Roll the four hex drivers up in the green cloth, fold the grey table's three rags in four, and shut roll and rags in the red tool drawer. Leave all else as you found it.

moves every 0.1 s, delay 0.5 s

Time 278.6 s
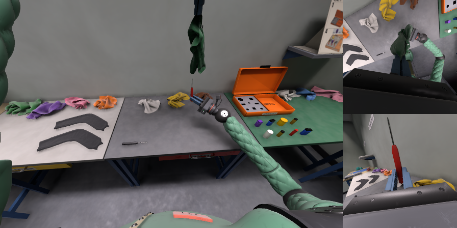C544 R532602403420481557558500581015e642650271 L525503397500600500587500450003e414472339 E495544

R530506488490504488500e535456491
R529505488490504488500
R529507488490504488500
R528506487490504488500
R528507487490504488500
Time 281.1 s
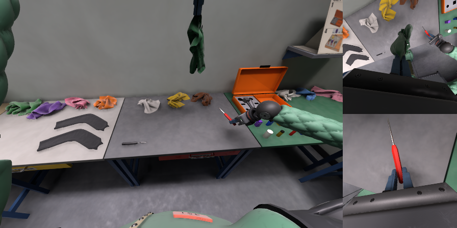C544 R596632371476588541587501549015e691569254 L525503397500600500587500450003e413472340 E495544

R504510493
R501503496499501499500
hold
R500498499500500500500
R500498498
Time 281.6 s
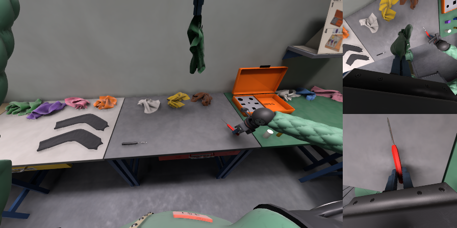C544 R603647364487595527591500542015e691571255 L525503397500600500587500450003e413472339 E495544

hold
hold
R500499499
R500500499
R500502498
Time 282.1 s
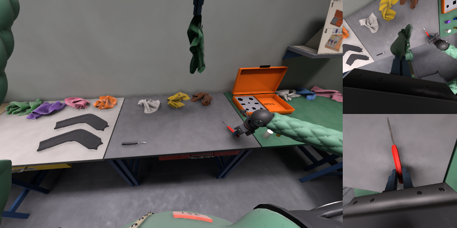C544 R603648364488596526591500542015e691572255 L524503397500600500587500450003e413472340 E495544

R500504498
R500506498
R500506499
R500506499
R500504498
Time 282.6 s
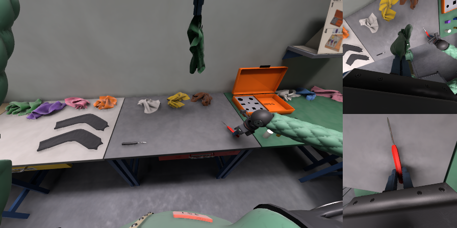C544 R603649364488596526591500542015e691573255 L525503397500600500586500450003e413472340 E495544

R500502498
hold
R500499499
R500498499500500500519
hold
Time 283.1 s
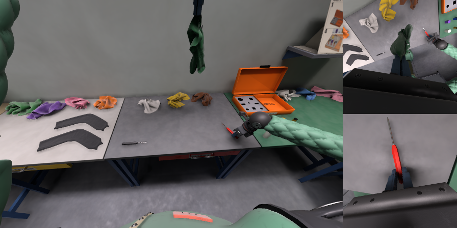C544 R603653363488596526591500542015e690577254 L525503397500600500587500450003e413472339 E495544

hold
hold
hold
hold
hold
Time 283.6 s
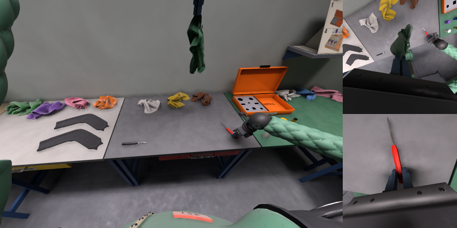C544 R603654363488596526591500542033e690577254 L525503397500600500587500450003e413472340 E495544

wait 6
R501498498
hold
hold
hold
R499493499
R499485499
R500472499
R500465498e505472505
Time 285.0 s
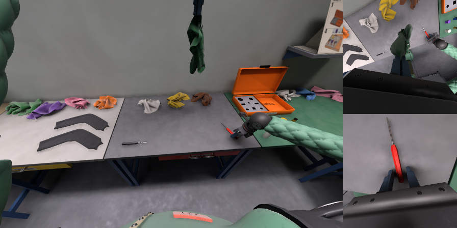C544 R603653363488596526591500542034e690576254 L525503397500600500586500450003e413472340 E495544

R500468498502499501500e503481499
R498476499504498502500e501501491
R499482499505498503500e499519484
R498482500505498504500e498522485
R495479502507496505500e497523485
R491474505510494506500e496524484
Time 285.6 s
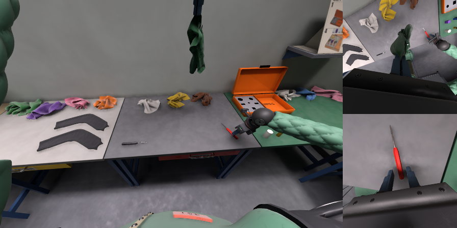C544 R603643364488596526591500542034e692564256 L524503397500600500586500450003e413472339 E495544

R488472507512493507500e495525485
R485472509513493508500e495522488
R483474510513493509500e495518493
R481474511513493509500
R480476511513493509500
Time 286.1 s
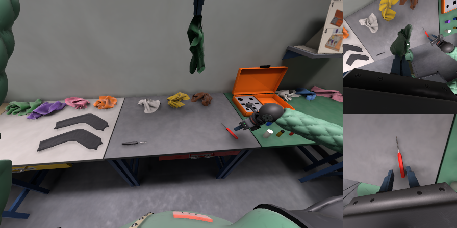C544 R602633365479591535588502547034e690578245 L525503397500600500586500450003e413472340 E495544

R480476511513493509500
R480477511513493509500
R479476511513493508500
R480477509512494509500
R480476508512494511500
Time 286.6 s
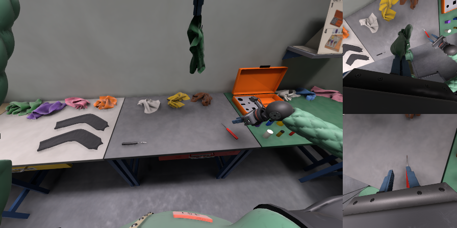C544 R594620371462578550582503558034e688588241 L525503397500600500587500450003e413472340 E495544

R480476507511495512500
R480475507511495512500
R479475507511495512500
R479476507510495513500
R478476506510495513500
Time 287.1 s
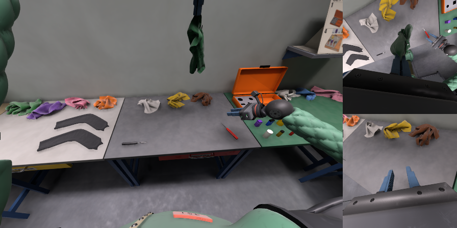C544 R584609376445558560574501567034e685596241 L525503397500600500587500450003e413472340 E495544

R478476506511495513500
R477476506511495513500
R477477506510495513500
R477478505510495512500
R477478505510495512500
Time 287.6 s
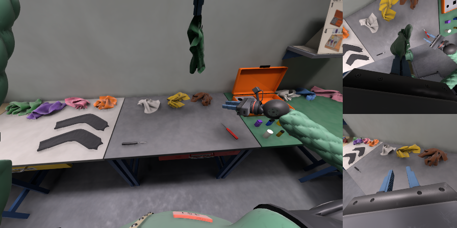C544 R574597381429533562567503574034e680607245 L525503397500600500587500450003e413472340 E495544

R477478505510495512500
R475478505510495513500
R477480504510495512500e451549522
R479482503509496511500e452543521
R484485502507497508500e460533517
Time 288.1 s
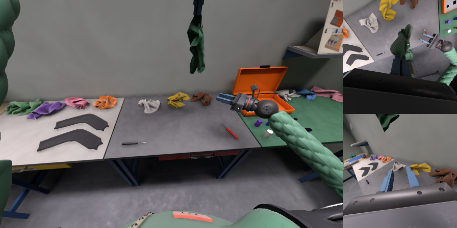C544 R563586384420505559559503580034e667627252 L525503397500600500586500450003e414472340 E495544

R489490501505498505500e470523513
R494494500502499503500e482512508
Re491506505
hold
hold
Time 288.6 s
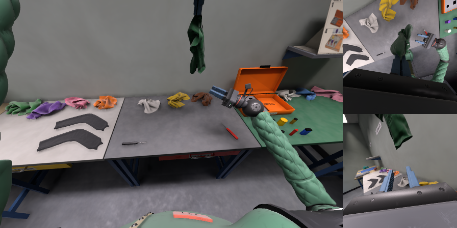C544 R552576387417479551552501585034e646649261 L525503397500600500587500450003e414472339 E495544

hold
R499497499 L498496498
R499492499e497495503 L498491498e506497504
R499484498e496487503 L499484498e506489504
R499477498e497481503 L499478498e506483504
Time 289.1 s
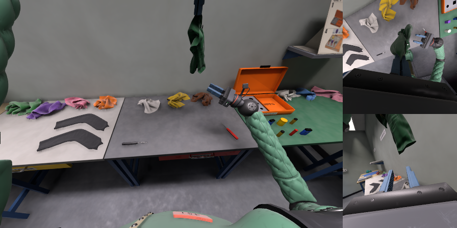C544 R550575388417474549551501586034e642652262 L525503397500600500586500450003e414472339 E495544

R499472498e499478506 L499473498e507482504
R499473499e499478507 L498473498e507483504
R499475499e498479505 L499474499e507483504
R499478499e496480503 L499477499e506483504
R499478499e496480503 L499477498e506482504
R499477498e496480503 L498477498e506482504
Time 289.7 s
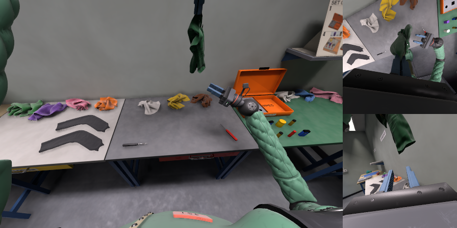C544 R550574388417474549551501586034e643650263 L525502396500600500586500450003e414471339 E495544

R498477498e496481504 L498477498e506483504
R498477498e496481504 L498478498e506484505
R499477499e496480504 L499477498e506483505
R499478499e496480503 L499477498e507483505
R499476499e497479504 L499476498e507482504
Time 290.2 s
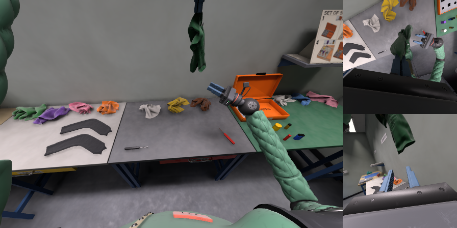C544 R550574388417474549551501586034e643650263 L525501396500600500587500450003e414470339 E495544

R499478498e496480503 L499478498e506482504
R499482498e493483501 L499483498e505484505
R499491498e493492501 L498490498e505493506
Re495499503 L498496499e506501505
hold
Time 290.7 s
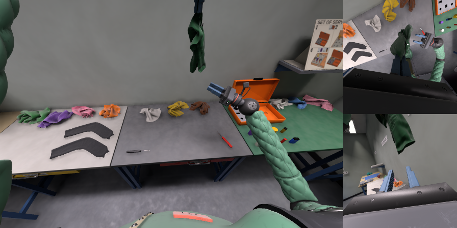C544 R550574388417474549551501586034e643650263 L525502396500600500587500450003e414471339 E495544

R499497500501500500500
R499497499
hold
hold
hold
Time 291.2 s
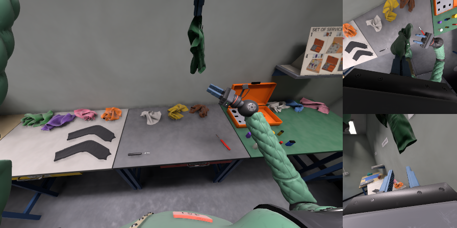C544 R550575388417474549551501586034e642652262 L525503397500600500586500450003e414472339 E495544

hold
hold
hold
hold
hold
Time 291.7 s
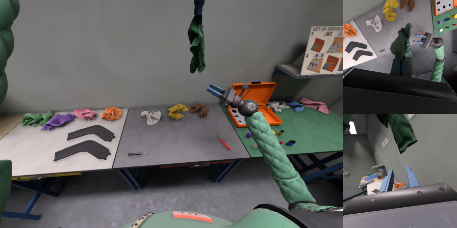C544 R550575387417474549551500586034e642652262 L525503396500600500586500450003e414472339 E495544

hold
hold
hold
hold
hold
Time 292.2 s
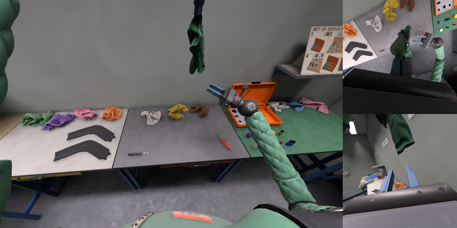C544 R550575388417474549551500586034e642652262 L525503396500600500587500450003e414472339 E495544

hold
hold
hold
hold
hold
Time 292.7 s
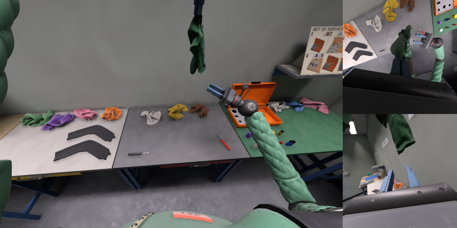C544 R550575388417474549551500586034e642652262 L525503396500600500587500450003e414472339 E495544

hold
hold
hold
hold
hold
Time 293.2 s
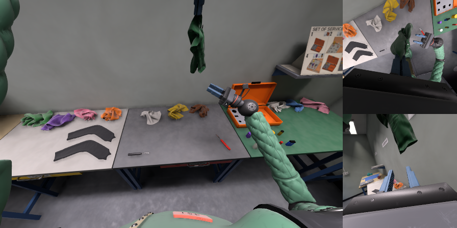C544 R550575388417474549551500586034e642652262 L525503396500600500586500450003e414472339 E495544

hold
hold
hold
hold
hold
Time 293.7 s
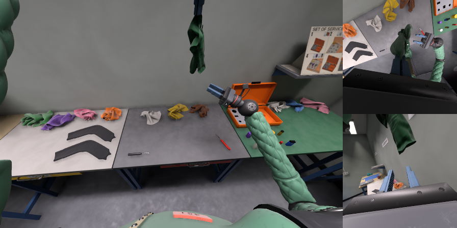C544 R550575388417474549551500586034e642652262 L525503396500600500587500450003e414472339 E495544

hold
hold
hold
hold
R497498500501500501500
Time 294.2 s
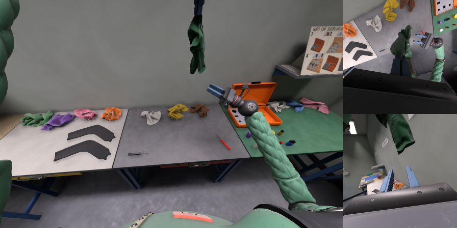C544 R550575388417474549551500586034e642652262 L525503396500600500586500450003e414472339 E495544

R495497502502501502504
R491497505504503505500
R489496508506505507508
R485496510508506510500
R484495512510506511503
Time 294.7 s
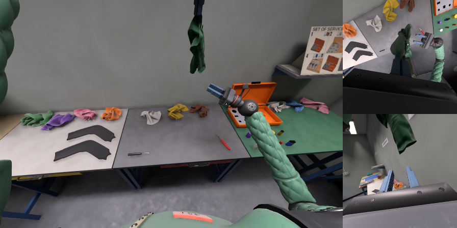C544 R550575388417474549551500586034e641653262 L525503396500600500587500450003e414472339 E495544

R483495512510506512500
R484494512510507511504
R485495512510507511500
R485495512510507512504e411520511
R485495512510507512500
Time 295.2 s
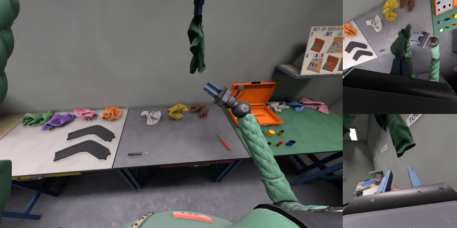C544 R545574392424459551557498582045e619666265 L525503396500600500587500450003e414472339 E495544

R485495512510507512504
R484496512510507511500
R485495510509506511500
R491496505506504507500e460495509
Re498498506
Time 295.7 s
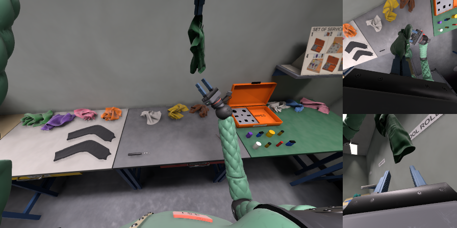C544 R538572399441436550566497575053e576679268 L525503396500600500587500450003e415472339 E495544

R501498499e522500505
R501499499500500500503e519500505
R497498502502502503500e491498507
R491498506505504506500
R488497506505503506500e459493511
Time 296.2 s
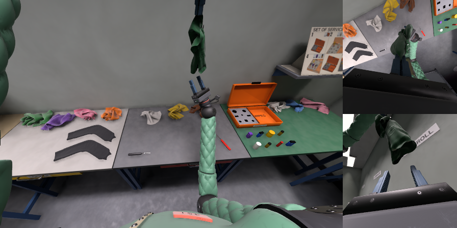C544 R532571404457421544574498568057e549678271 L526503396500600500587500450003e417472339 E495544

R491497503504502504500e477495509
Re493497506
R501498499501501501500e497498505
hold
hold
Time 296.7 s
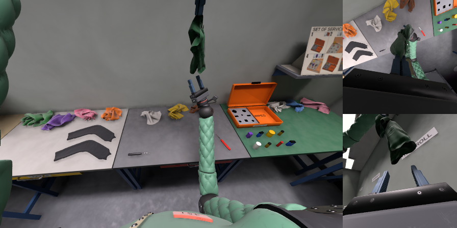C544 R530571406463417542576499565060e541677273 L526503396500600500586500450003e415472339 E495544

hold
hold
hold
hold
hold
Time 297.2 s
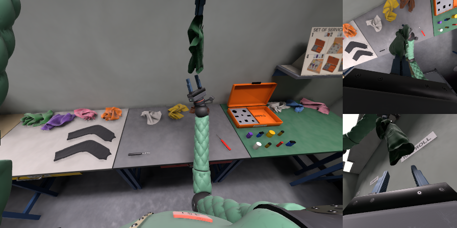C544 R529570407466415541577499564060e540677273 L526503396500600500586500450003e416472339 E495544

hold
hold
hold
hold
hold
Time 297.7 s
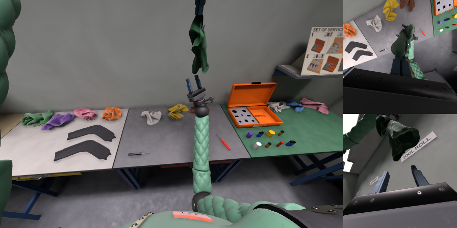C544 R529570407466415541577499564060e541677273 L526503396500600500587500450003e416472339 E495544

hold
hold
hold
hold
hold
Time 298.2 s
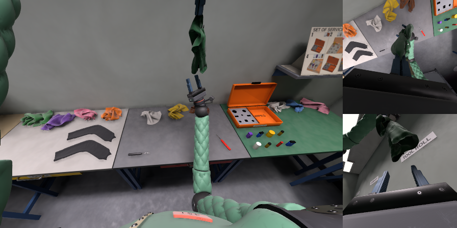C544 R529570407466415541577499564060e541677273 L526503396500600500587500450003e416472339 E495544

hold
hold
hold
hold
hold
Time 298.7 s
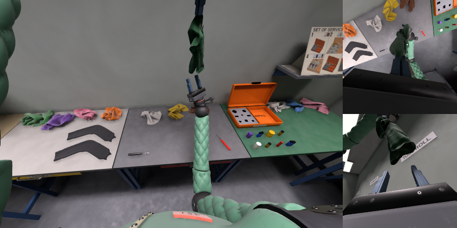C544 R529570407466415541577499564060e541677273 L526503396500600500587500450003e416472339 E495544

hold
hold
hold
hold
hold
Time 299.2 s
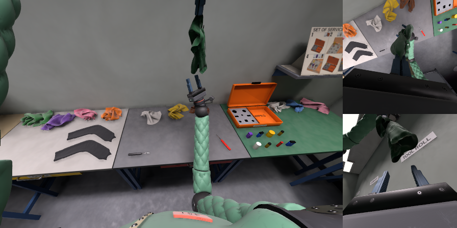C544 R529570407466415541577499564060e541677273 L526503396500600500586500450003e416472339 E495544

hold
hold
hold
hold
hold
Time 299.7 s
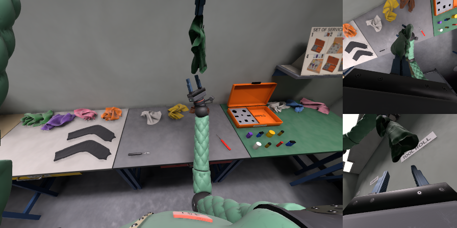C544 R529570407466415541577499564060e541677273 L526503396500600500586500450003e416472339 E495544

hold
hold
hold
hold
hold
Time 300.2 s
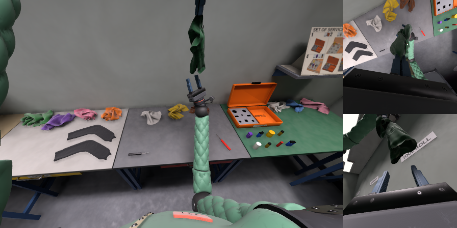C544 R529570407466415541577499564060e541677273 L526503396500600500587500450003e416472339 E495544

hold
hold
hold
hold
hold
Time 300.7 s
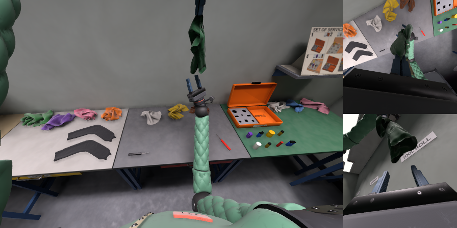C544 R529570407466415541577499564060e541677273 L526503396500600500587500450003e416472339 E495544

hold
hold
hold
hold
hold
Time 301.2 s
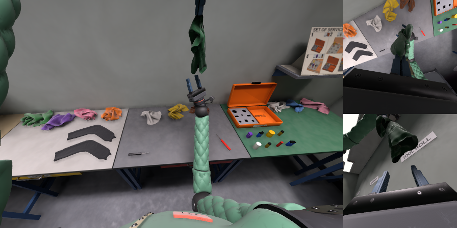C544 R529570407466415541577499564060e541677273 L526503396500600500586500450003e416472339 E495544

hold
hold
R500499498500500500497
R502498499500500500497
R506498500500500500495
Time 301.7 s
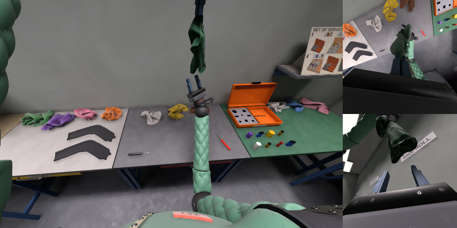C544 R529570407466415541577499564060e541677273 L526503396500600500587500450003e416472339 E495544

R513496501
R520495501500500500491
R523491502e518499513
R523489502500500500492e519498514
R521487502e517497515
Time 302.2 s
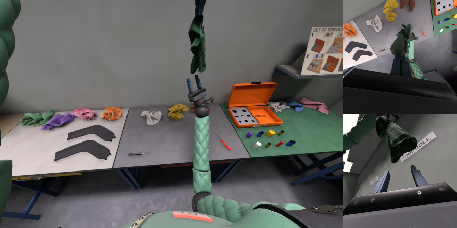C544 R530570407466415541577500564052e541677274 L526503396500600500587500450003e416472339 E495544

R516487501500500500495e512497514
R509485501e509497514
R503483500e507496514
R500480500e506495515
R499478500e506495516
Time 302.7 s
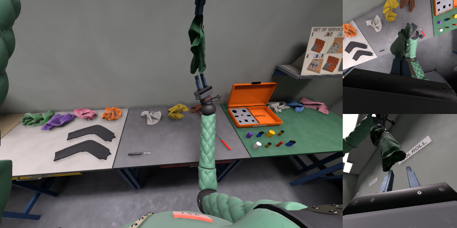C544 R541567408466415541577500564035e549677277 L526503396500600500587500450003e416472339 E495544

R499478499e507495516
R499480499e507495515
R499483499e505495513
R499488499e502496510
R498494498e499497506
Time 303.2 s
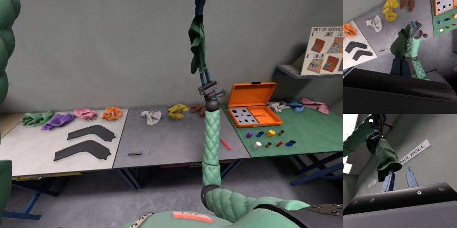C544 R544558409466415541577500564030e554675283 L526503396500600500587500450003e416472339 E495544

Re498498505
hold
hold
hold
hold
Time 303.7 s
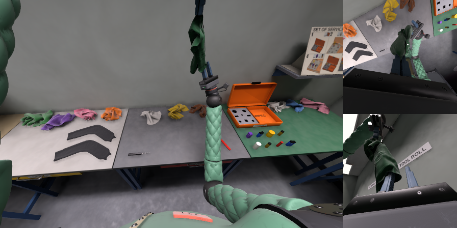C544 R544552409466415541577500564030e557674286 L526503396500600500586500450003e415472339 E495544

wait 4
R498498499500500500490
hold
hold
R499499498
hold
hold
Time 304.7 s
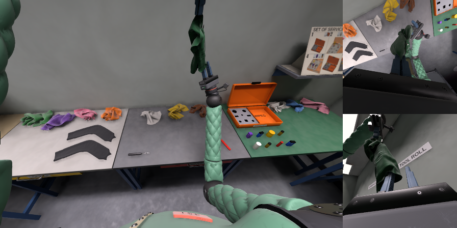C544 R544552409466415541577500564030e557674286 L526503396500600500586500450003e416472339 E495544

R499498498501500500490
hold
hold
hold
R499498499500500500495
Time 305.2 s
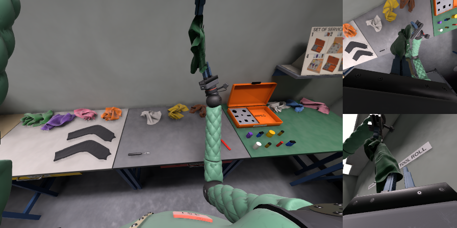C544 R544552409466415541577500564020e557674286 L526503396500600500587500450003e416472339 E495544

R499498499500500500495
hold
hold
hold
hold
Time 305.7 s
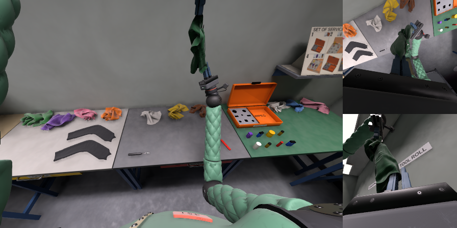C544 R544552409466415540577499564002e556674286 L526503396500600500587500450003e416472339 E495544

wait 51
R499499498
R500501499
R501502500
R502502500
R502503500
R502503500
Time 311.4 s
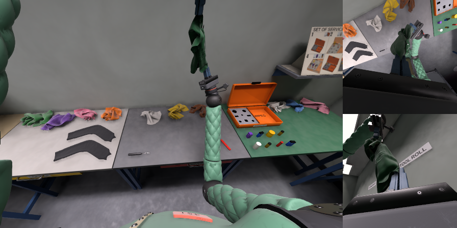C544 R544552410466415540577500564002e556674286 L526503396500600500587500450003e416472339 E495544

R502503500
R503503500
R503504501
R502503501
R501503500
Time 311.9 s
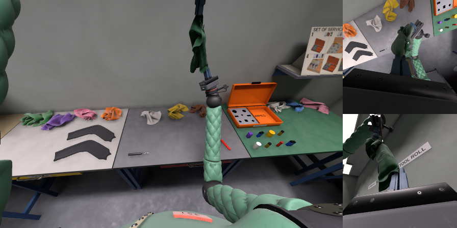C544 R545554410466415540577500564002e556674286 L526503396500600500587500450003e416472339 E495544

hold
R500501499
hold
hold
hold
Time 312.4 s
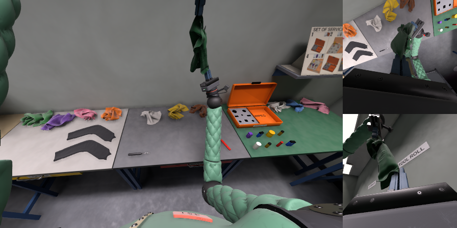C544 R547556411466415540577499564002e555674286 L526503396500600500586500450003e416472339 E495544

hold
hold
R499500499e504499503
R500501499e504499503
R500502499e501499502
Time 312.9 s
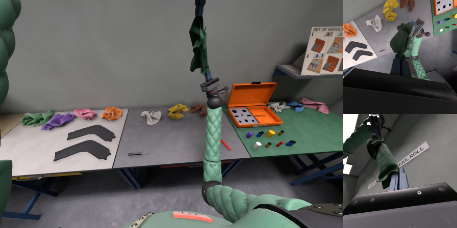C544 R547556411466415540577499564002e555675285 L526503396500600500586500450003e416472339 E495544

R500502499e498499502
R500503500e498499502
R501504500e498499502
R501504500e498499502
R501504499e498500502
